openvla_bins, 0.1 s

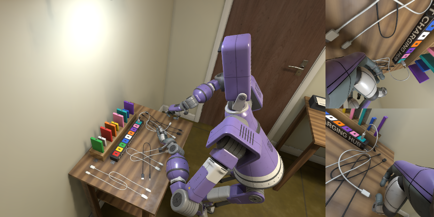R 65 70 1449, -12 73 67, -89 -38 25, 10, tips 18 29 107, 18 65 107, 6 43 74, -10 40 66. L -22 125 1267, -34 -84 42, 14 -49 -86, 19, tips 15 -30 124, 24 -64 125, 6 -64 125, -10 -40 66. Base. Camera 1049, 8 -74 -66

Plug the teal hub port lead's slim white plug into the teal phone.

127 131 129 128 128 128 27 128 128 128 128 128 128 128 128 128 128 128 128 128 128 128 128 128 128 49 128 128 128 128 128 128 128 128 128 128 128 128 128 128 128
